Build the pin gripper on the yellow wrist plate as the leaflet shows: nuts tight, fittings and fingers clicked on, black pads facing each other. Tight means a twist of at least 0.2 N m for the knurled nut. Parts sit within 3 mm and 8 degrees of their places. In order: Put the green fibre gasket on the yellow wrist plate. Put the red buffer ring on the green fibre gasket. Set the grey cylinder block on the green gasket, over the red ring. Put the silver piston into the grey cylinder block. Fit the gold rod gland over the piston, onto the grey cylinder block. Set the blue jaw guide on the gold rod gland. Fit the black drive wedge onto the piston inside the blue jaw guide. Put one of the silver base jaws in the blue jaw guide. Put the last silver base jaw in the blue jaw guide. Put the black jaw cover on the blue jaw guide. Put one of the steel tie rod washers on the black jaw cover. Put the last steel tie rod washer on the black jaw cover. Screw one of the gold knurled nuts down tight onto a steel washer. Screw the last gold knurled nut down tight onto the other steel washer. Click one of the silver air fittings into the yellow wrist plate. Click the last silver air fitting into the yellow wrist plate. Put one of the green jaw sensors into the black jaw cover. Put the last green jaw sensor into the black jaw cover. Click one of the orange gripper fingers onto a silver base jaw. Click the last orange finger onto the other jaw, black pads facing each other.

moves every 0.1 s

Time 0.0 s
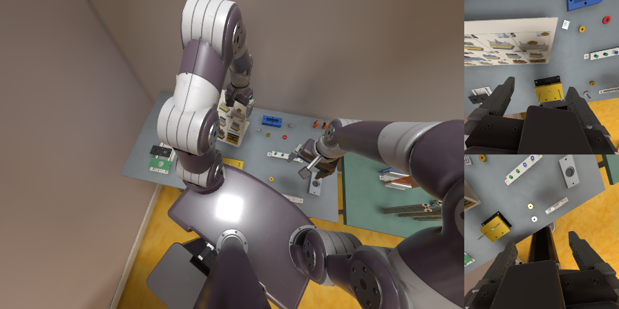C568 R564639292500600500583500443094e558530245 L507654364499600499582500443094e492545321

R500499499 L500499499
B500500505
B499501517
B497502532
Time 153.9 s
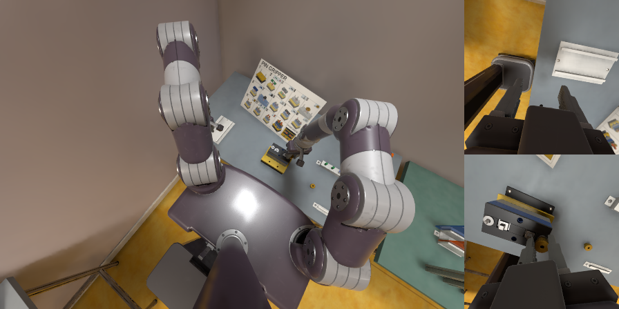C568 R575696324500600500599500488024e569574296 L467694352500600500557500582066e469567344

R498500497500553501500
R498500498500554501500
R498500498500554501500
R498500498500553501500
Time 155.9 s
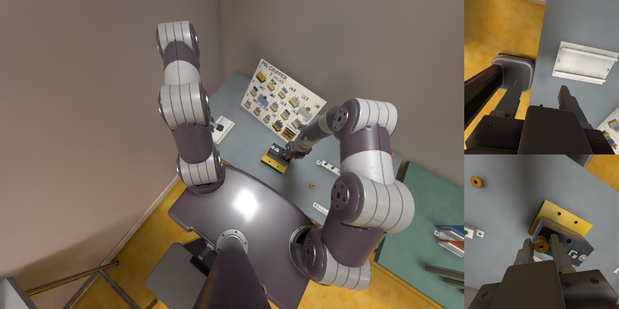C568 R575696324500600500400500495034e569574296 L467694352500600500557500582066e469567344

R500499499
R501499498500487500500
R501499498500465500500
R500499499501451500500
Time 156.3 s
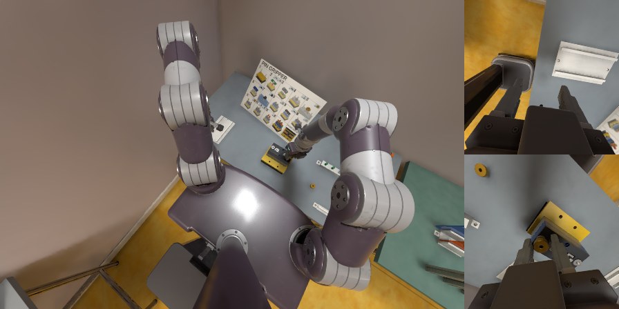C568 R575696324499600500405499470034e569574296 L467694352500600500557500582066e469567344

R500499499501447500500
R500499499500446499500
R500499499500446499500
R500499498500446500500
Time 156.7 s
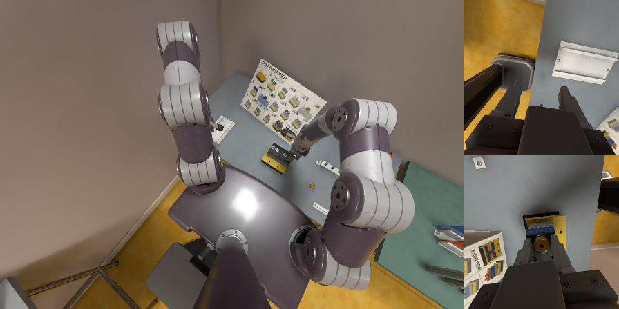C568 R575696324500600500458500409034e569574296 L467694352500600500557500582066e469567344

R500500498500446500500
R500500498500447500500
R500499499500447500500
R501499499500446500500
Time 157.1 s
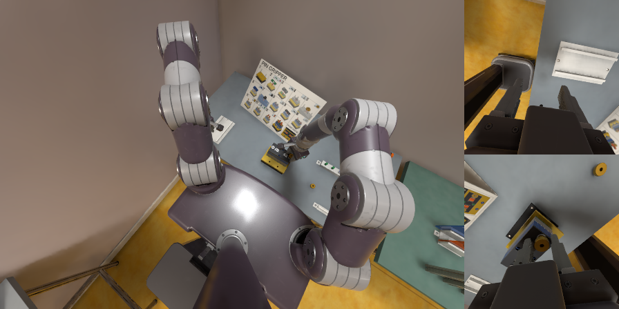C568 R575696324500600500539500408034e569574296 L467694352500600500557500582066e469567344

R501499499500446500500
R500499498500446500500
R500499498500446500500
R500500499500446500500
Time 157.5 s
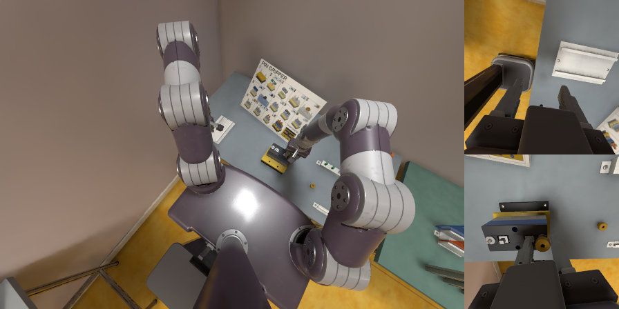C568 R575696324500600500594500467034e569574295 L467694352500600500557500582066e469567344

R500500499500446500500
R500499499500446500500
R501499499501447500500
R501499498501447500500
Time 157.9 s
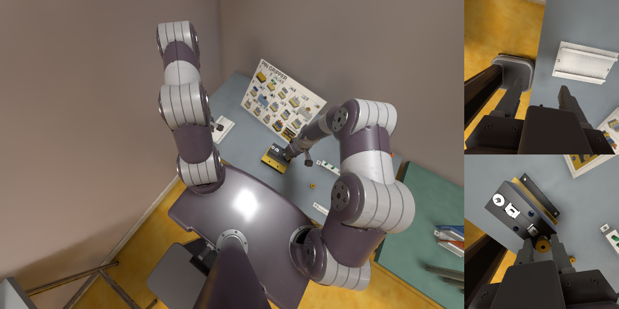C568 R575696324499600500588500547034e569574295 L467694352500600500557500582066e469567344

R500499498500447499500
R500499499500459499466
R500499499500480500500
hold
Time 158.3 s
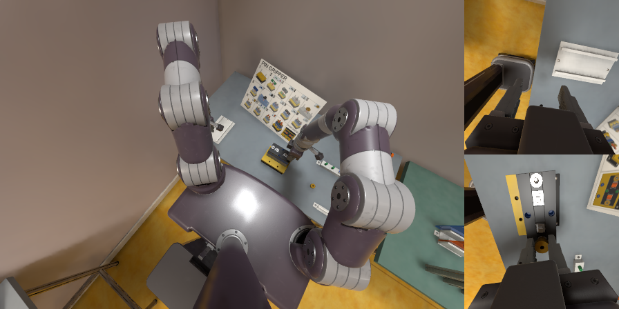C568 R575696324500600500547500588025e569574295 L467694352500600500557500582066e469567344

hold
R500499498500513500500
R500499498500536500500
R500499498500551500500
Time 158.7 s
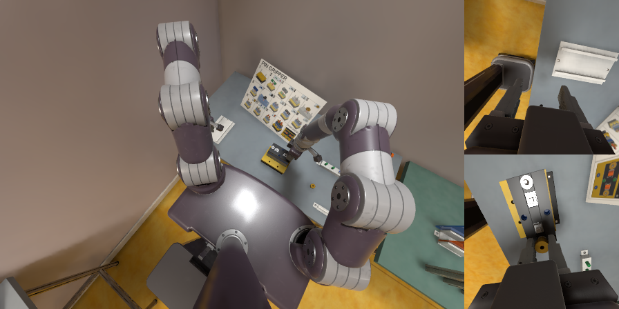C568 R575696324500600500568500574025e569574295 L467694352500600500557500582066e469567344

R500499497500554501500
R500499497500554501500
R499499497500555501500
R499499497500555501500
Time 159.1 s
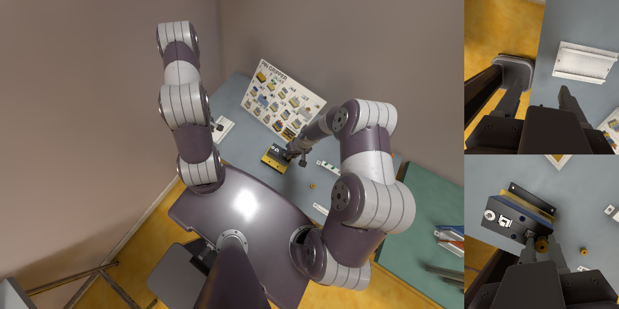C568 R575696324500600500600500499025e569574295 L467694352500600500557500582066e469567344

R499499497500555501500
R498499497500555501500
R498499497500555501500
R498499497500555501500
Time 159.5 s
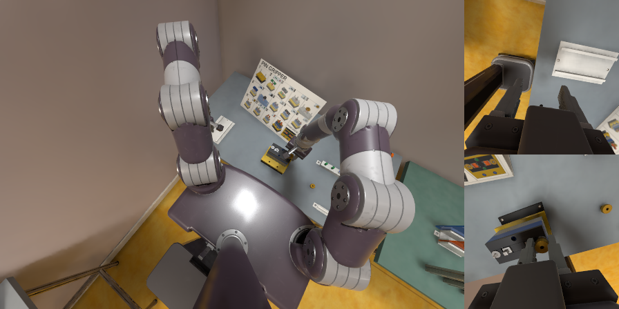C568 R575696324501600500565500424025e568574295 L467694352500600500557500582066e468567344

R497499497500555501500
R497499498500555501500
R497500498501555501500
R497500498501555501500
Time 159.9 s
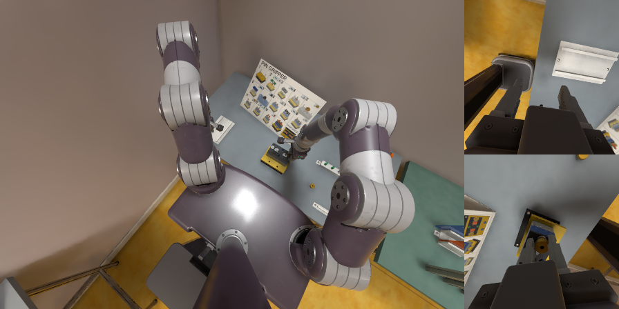C568 R575696324501600500487500401025e568574296 L467694352500600500557500583066e468567344

R497500499500555501500
R499499499500543501500
R500500498501521501500
hold
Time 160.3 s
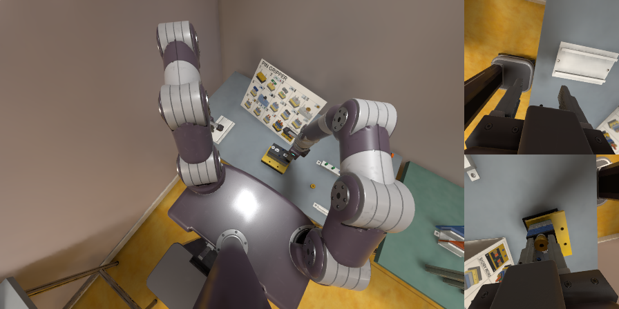C568 R575696324500600500434500425024e569574295 L467694352500600500557500582066e469567344

hold
hold
R500500497500501500511
hold
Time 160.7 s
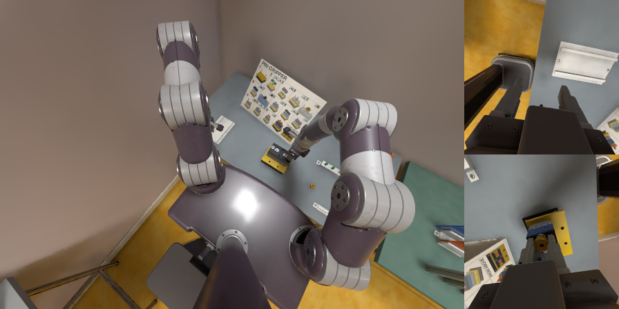C568 R575696324499600500434500425035e569574295 L467694352500600500557500582066e469567344

hold
hold
R502492498
R503480497
